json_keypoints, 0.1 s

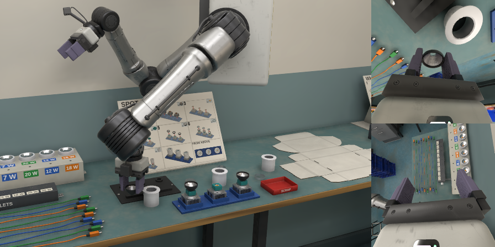R 555 7 493, 63 50 -60, 56 -82 -10, 94. L 324 129 82, 0 0 -100, -96 27 0, 44. Base. Camera 28 1459 746, 9 -95 -31, -100 -10 1
{"right": {"points": [479.6, -52.1, 564.9, 522.9, 54.4, 498.4, 586.6, -39.5, 487.1]}, "left": {"points": [324.2, 128.3, 201.6, 293.7, 137.4, 81.5, 355.3, 119.9, 81.6]}, "base": [0.0, 0.0, 0.000]}

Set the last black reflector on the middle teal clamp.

{"left": {"points": [290.3, 116.7, 237.6, 261.2, 125.5, 117.7, 319.1, 109.0, 117.5]}, "base": [-0.1, 0.0, 0.000]}
